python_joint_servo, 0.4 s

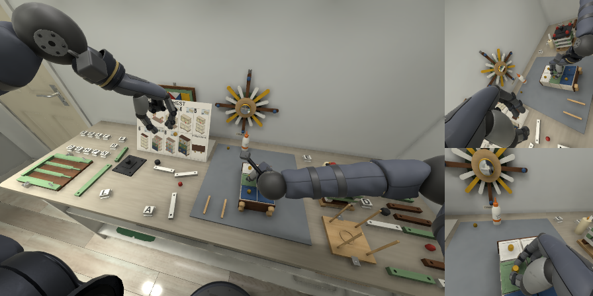R joints 91 25 -112 118 32 -76 147, 522 -10 98, 24 44 -86, 88 -48 1, 4, tips 15 33 124, 16 59 126, 7 45 62, -10 43 56, -22 42 51. L joints 148 72 -116 121 111 -71 14, 421 250 365, 0 0 -100, -82 58 0, 23, tips 15 -27 124, 24 -66 126, 7 -66 125, -10 -40 66, -21 -40 59. Torso joints 704. Base. Head 13 42. Camera 132 19 582, 73 17 -66, 22 -98 0
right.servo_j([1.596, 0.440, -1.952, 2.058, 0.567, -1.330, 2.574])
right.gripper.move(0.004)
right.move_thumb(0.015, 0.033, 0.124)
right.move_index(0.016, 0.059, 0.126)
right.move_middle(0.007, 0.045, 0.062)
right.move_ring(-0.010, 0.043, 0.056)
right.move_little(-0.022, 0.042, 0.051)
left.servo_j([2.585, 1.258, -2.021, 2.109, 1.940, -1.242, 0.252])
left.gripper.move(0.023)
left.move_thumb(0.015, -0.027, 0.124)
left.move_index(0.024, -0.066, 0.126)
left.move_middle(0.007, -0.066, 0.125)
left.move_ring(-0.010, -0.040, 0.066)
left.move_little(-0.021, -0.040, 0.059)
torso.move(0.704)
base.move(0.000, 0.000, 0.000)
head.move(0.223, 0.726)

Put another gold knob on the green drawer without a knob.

right.servo_j([1.567, 0.436, -1.965, 2.049, 0.523, -1.329, 2.589])
right.gripper.move(0.000)
right.move_thumb(0.016, 0.041, 0.122)
right.move_index(0.017, 0.050, 0.123)
right.move_middle(0.007, 0.045, 0.063)
right.move_little(-0.021, 0.042, 0.051)
